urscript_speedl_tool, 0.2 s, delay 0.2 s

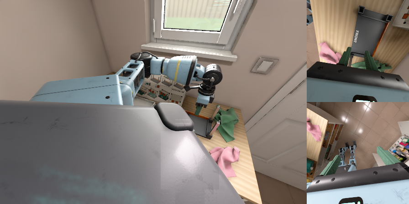R 346 125 -274, 0 100 1, 31 1 -95, 110. L 242 405 387, 0 100 -1, 43 0 90, 40. Base. Head 72 42. Camera 584, 0 67 75, 100 0 0

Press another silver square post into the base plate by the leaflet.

speedl(in_tool([0.000, 0.000, 0.000, 0.00, 0.00, 0.00]), a=5) # right
rq_move(0) # right
speedl(in_tool([0.238, 0.030, -0.007, 0.00, 0.00, 0.00]), a=5) # left
rq_move(161) # left
set_base([0.000, 0.000, 0.00])
set_head([0.00, 0.00])
